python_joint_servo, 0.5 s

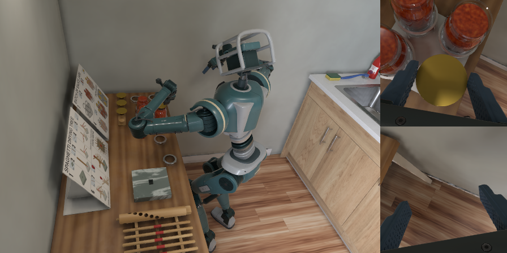R joints 63 76 -40 129 -104 92 49, 429 -321 234, 52 0 -85, -3 -100 -2, 88. L joints 71 43 -69 125 -123 85 53, 456 98 144, 48 -21 -85, -40 -92 0, 64. Torso joints 325. Base. Camera -485 1107 1082, 45 -64 -62, -76 -64 10
right.servo_j([1.101, 1.323, -0.695, 2.247, -1.816, 1.602, 0.854])
right.gripper.move(0.088)
left.servo_j([1.239, 0.744, -1.201, 2.183, -2.143, 1.488, 0.927])
left.gripper.move(0.064)
torso.move(0.325)
base.move(0.000, 0.000, 0.000)

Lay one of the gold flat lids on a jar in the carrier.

left.servo_j([1.227, 0.744, -1.209, 2.182, -2.159, 1.478, 0.928])
left.gripper.move(0.061)
